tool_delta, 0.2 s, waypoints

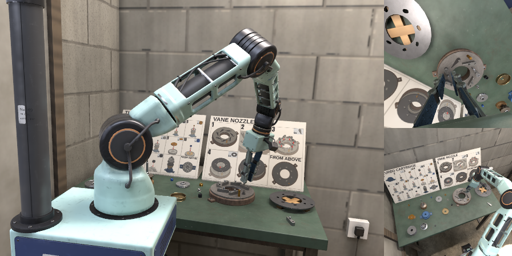R 223 369 1091, -16 97 18, -77 0 -64, 21. Base. Camera 452, 1 17 98, 100 -4 0

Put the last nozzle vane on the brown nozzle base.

R538508488501505510500
